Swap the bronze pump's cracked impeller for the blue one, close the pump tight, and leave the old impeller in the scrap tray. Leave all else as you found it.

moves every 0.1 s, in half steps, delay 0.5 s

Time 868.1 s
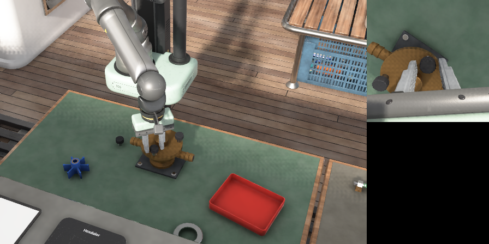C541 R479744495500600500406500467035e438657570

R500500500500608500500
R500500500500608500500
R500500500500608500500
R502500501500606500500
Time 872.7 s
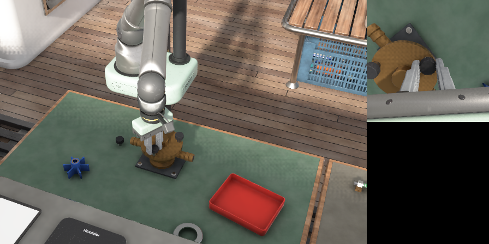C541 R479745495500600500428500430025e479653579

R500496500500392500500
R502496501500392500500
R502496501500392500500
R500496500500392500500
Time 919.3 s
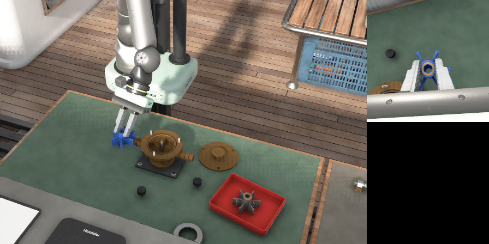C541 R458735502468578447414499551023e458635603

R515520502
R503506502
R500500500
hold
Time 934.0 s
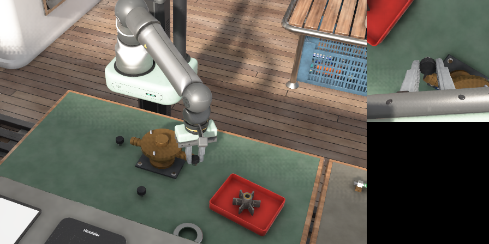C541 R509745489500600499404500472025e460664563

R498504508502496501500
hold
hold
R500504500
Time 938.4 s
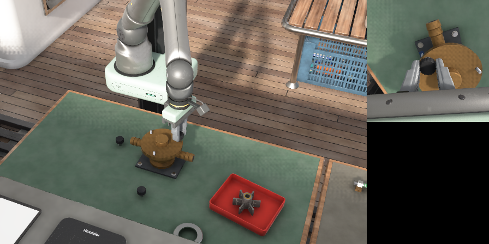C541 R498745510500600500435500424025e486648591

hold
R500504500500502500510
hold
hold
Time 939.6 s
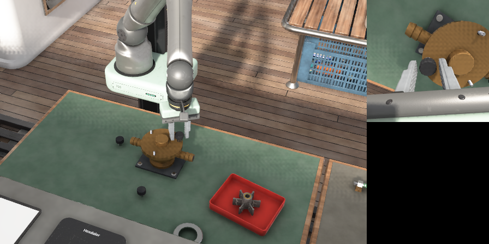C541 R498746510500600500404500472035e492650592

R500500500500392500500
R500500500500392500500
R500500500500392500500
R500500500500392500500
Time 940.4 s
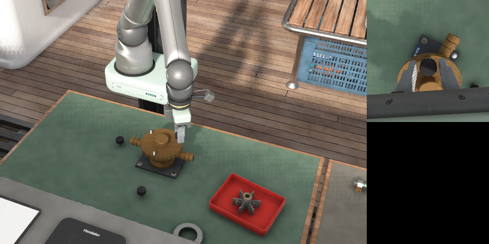C541 R498746510500600500529500404035e479647589

R500500500500392500500
R498500499500392500500
R500500500500392500500
R500500500502392501500
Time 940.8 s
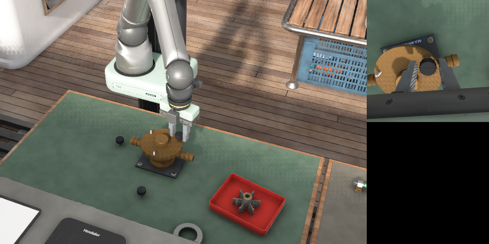C541 R498746510500600500591500458035e474646587

R500500500502392501500
R500500500500392500500
R500500500500394500500
R500500500500394500500
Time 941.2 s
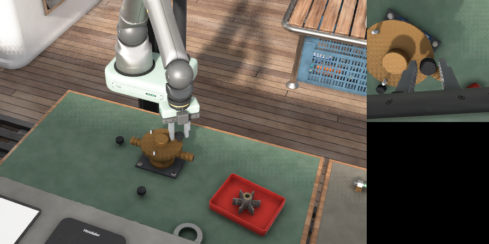C541 R498745510500600500592500538035e469646586

R500500500500392500500
R500500500500392500500
R500500500501392498500e481504493
R500500500501392498500
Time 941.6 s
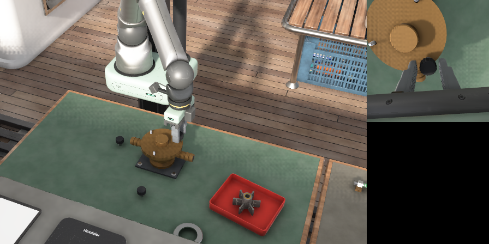C541 R498745510500600500534500594035e464646583

R500500500500392500500
R500500500500392500500
R500498500500392500500
R500500500500396500500
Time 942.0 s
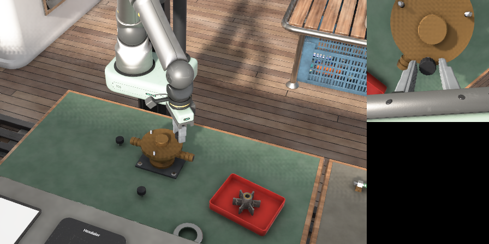C541 R498745510499600500454500589035e459647581

R500500500500400500500
R500500500501426498500
R500500500501466498500
hold
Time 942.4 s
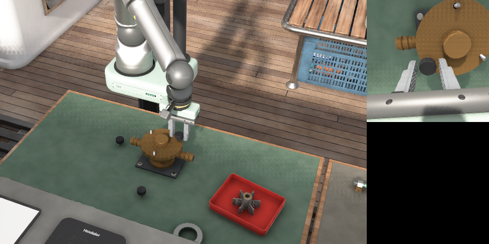C541 R498745510500600500403500525035e454648579

hold
R500500500500500500465
hold
hold
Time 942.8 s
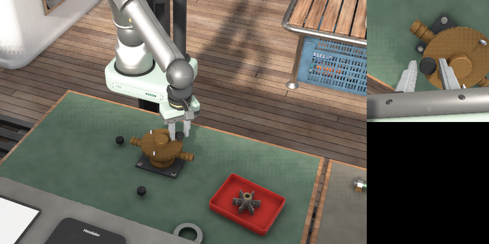C541 R498745510500600500410500456035e448650576

hold
hold
hold
R500500500500542500500
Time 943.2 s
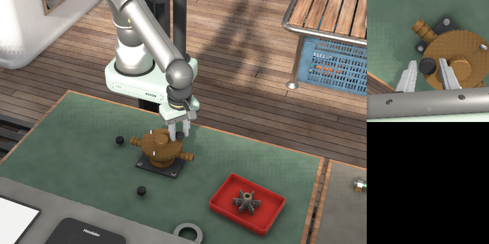C541 R498745510500600500412500453026e448650576

R500500500500582500500
R500500500500600500500
R500500500499606502500
R500500500499606502500
R500500500500608500500
R500500500500608500500
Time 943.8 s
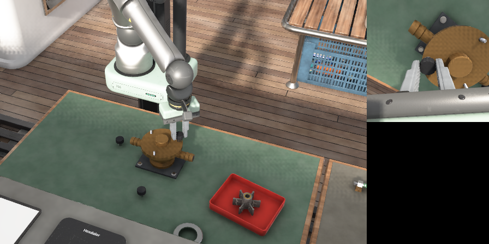C541 R498745510500600500404500473025e449650577

R500500500500608500500
R500500500502608501500
R500500500502608501500
R500500500502608501500
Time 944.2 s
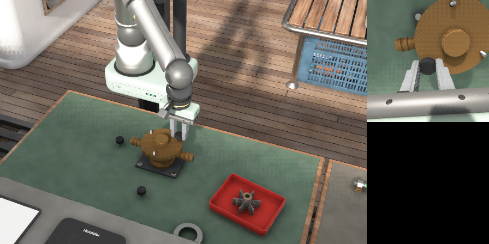C541 R498745510500600500414500551025e454648579

R500500500502608501500
R500500500502608501500
R500500500502608501500e530498509
R500500500500608500500
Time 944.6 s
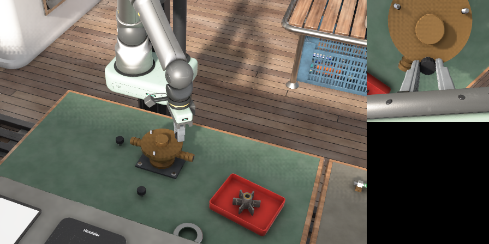C541 R498745510500600500480500598025e460647582

R500500500500608500500
R500500500500608500500
R500500500500608500500
R500502500500608500500
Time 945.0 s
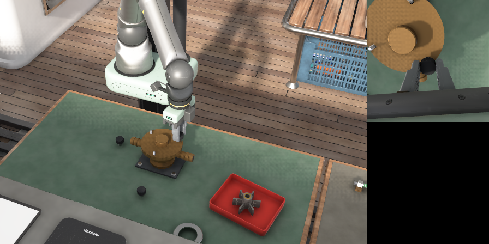C541 R498745510500600500559500581025e465646584

R500502500500608500500
R500502500500608500500
R500502500500606500500
R500502500500608500500
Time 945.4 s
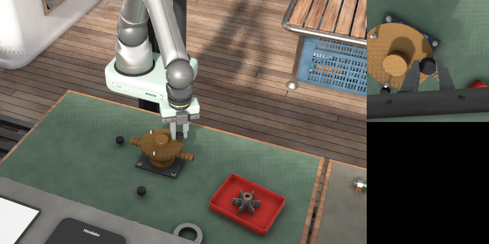C541 R498745510500600500599500511025e471646586

R500502500500608500500
R500502500500608500500
R500502500500608500500e531506510
R500502500500608500500
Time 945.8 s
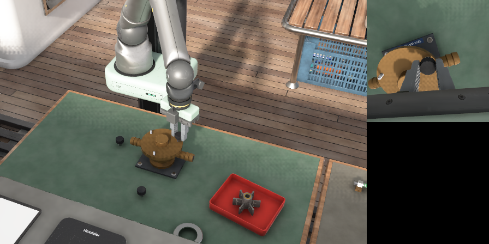C541 R498745510500600500575500434025e476646588

R500502500500608500500
R500502500500608500500
R500502500500608500500
R500502500500602500500
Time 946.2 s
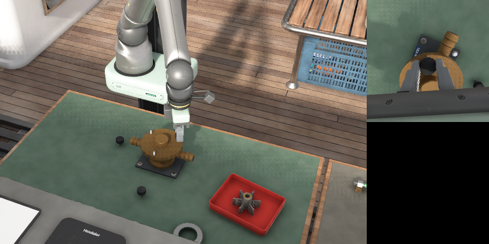C541 R498745510500600500502500400025e481647589

R500502500500592500500
R500502500500556500500
hold
hold
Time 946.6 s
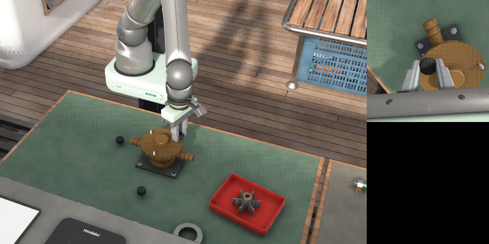C541 R498745510500600500427500431025e487648591

R500500500500500500500
hold
R500500500500500500510
hold
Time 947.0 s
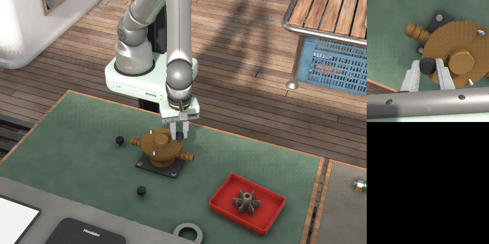C541 R498745510500600500402500479025e492650592

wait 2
R500500500500492500500
R500500500500458500500
R500500500500422500500
R500500500500404500500
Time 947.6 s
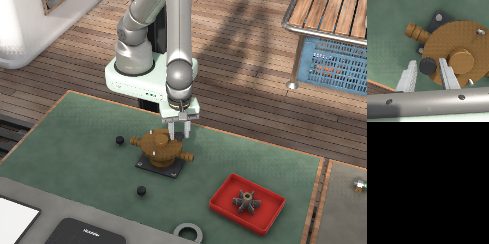C541 R498745510500600500402500479035e492650592

R500500500500396500500
R500500500500392500500
R500500500500390500500
R500500500500392500500
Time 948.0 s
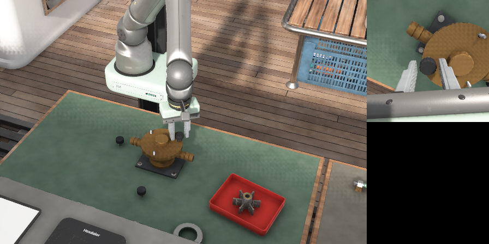C541 R498745510500600500406500465035e491649592

R500500500500392500500
R500500500500392500500
R500500500500392500500
R500500500501392498500
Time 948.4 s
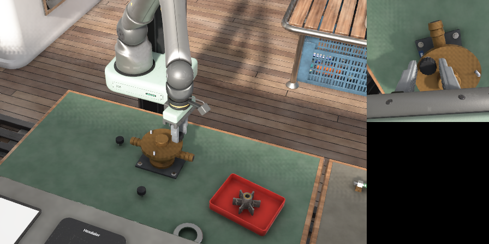C541 R498746510500600500458500409035e485647590

R500500500502394501500e483500494
R500500500500392500500
R502500501500392500500
R498500499500392500500
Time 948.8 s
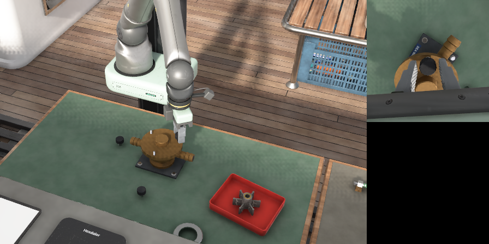C541 R498745510500600500539500408035e479646589

R500500500500392500500
R500500500500392500500
R500500500500392500500
R500500500500392500500
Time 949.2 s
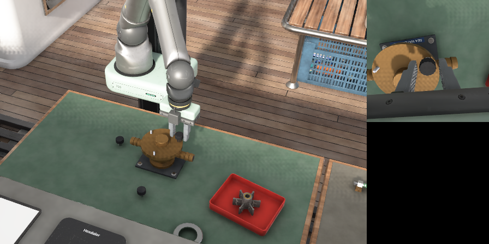C541 R498746510500600500594500467035e474646587

R500500500500392500500
R500500500502392501500
R500500500500394500500
R500500500500392500500e483502494
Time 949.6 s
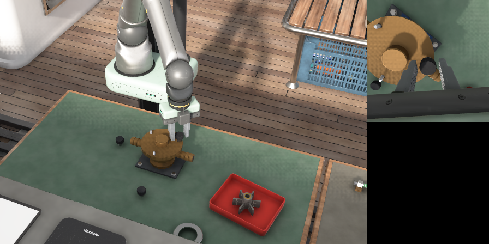C541 R498745510500600500588500548035e468646585

R500500500500392500500
R500500500500392500500
R497500501500392500500
R500500500500392500500
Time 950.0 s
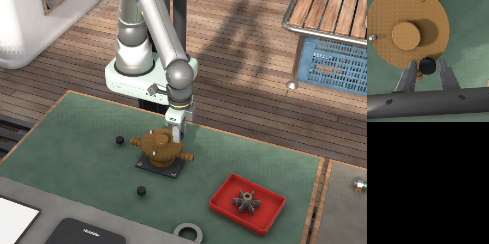C541 R498745510500600500524500597035e463646583

R500500500500392500500
R500500500500392500500
R500502500501394498500
R500500500501398498500
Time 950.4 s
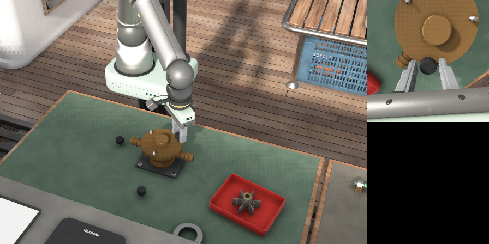C541 R498745510500600500445500583035e459647581

R500498500500410500500
R502500501500446500500
R500502500500482500500
R500500500
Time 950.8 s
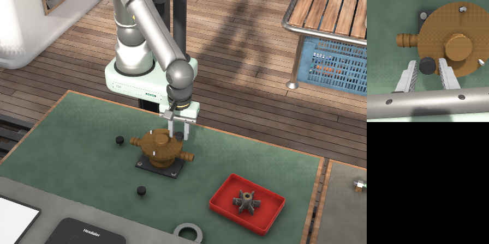C541 R498745510499600500401500515035e453649578

R500500500500500500465
hold
hold
hold
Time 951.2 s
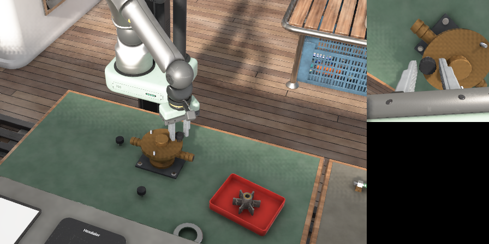C541 R498745510500600500411500454035e448651576

hold
hold
R500500500500536500500
R500500500500572500500
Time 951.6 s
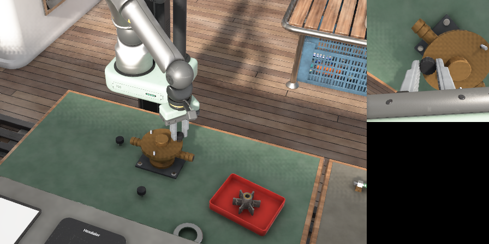C541 R498745510500600500412500453025e448651576

R500500500500592500500
R500500500500602500500
R500500500500606500500
R500500500500608500500e533490515
R500500500500608500500
R500500500500608500500
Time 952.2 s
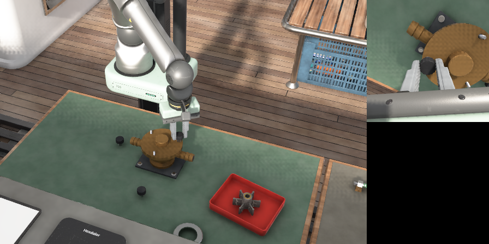C541 R498745510500600500402500478024e450650577

R500500500500608500500
R500500500500608500500
R500500500500608500500
R500500500500608500500
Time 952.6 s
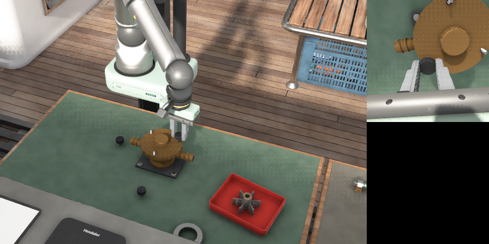C541 R498745510500600500417500555024e456648580

R500500500500608500500
R500500500502608501500
R500500500502608501500
R500500500500608500500
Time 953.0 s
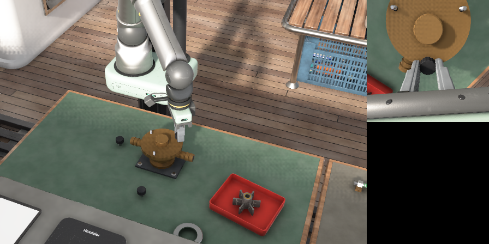C541 R498745510500600500485500599024e461646582

R500500500500608500500
R500500500500608500500
R500500500500608500500
R500500500500608500500
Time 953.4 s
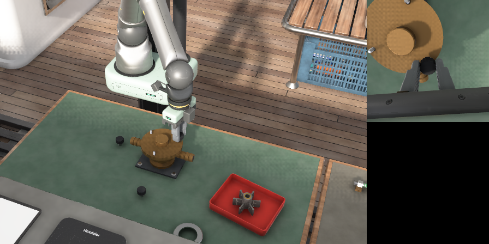C541 R498745510500600500563500578025e466646584

R500500500500608500500
R500500500500608500500e530502509
R500500500500608500500
R500500500500608500500
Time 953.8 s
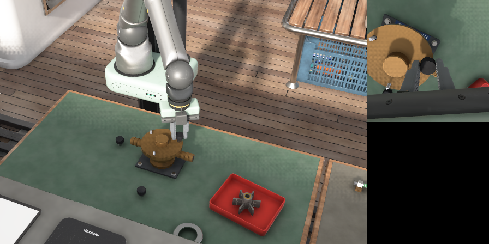C541 R498746510500600500600500506025e471646586

R500500500500608500500
R500500500500608500500
R500500500500608500500
R500500500500608500500
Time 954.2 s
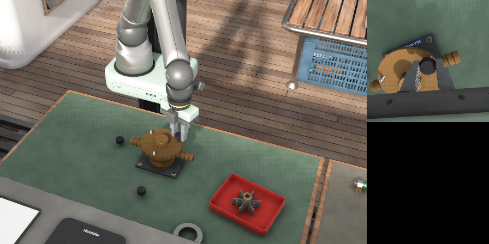C541 R498746510500600500572500430025e477646588

R500500500500608500500
R500500500500606500500
R500500500500598500500
R500500500500584500500
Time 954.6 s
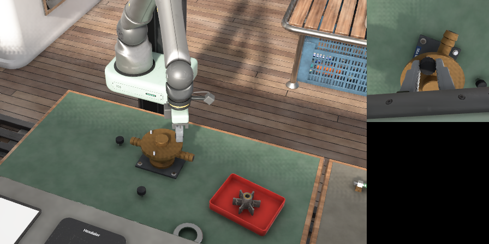C541 R498746510500600500496500400025e482647590

R500502500500562500500
R499502502502542501500
R500502504502522501500e514506504
R500502504
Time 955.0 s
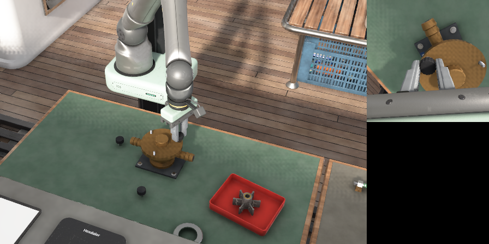C541 R498746510500600500425500434025e488648591

hold
hold
R500502504502502501512
hold
